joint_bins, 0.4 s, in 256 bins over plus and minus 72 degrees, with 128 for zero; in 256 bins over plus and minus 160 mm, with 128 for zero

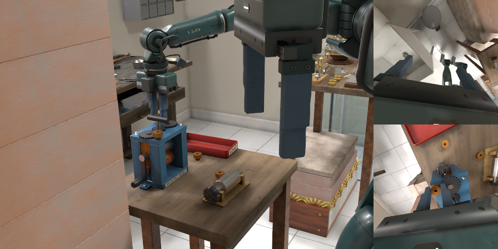R joints 90 55 -98 73 -88 82 -26, 531 -401 163, 0 0 -100, -70 72 0, 24. L joints -28 131 34 84 126 -92 17, 454 382 415, 0 0 -100, 0 -100 0, 110. Torso joints 422. Base. Camera 577 769 561, -10 -93 -35, -99 12 -4

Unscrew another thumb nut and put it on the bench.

126 128 131 129 126 129 45 0 128 128 128 128 128 128 128 255 128 128 128 128
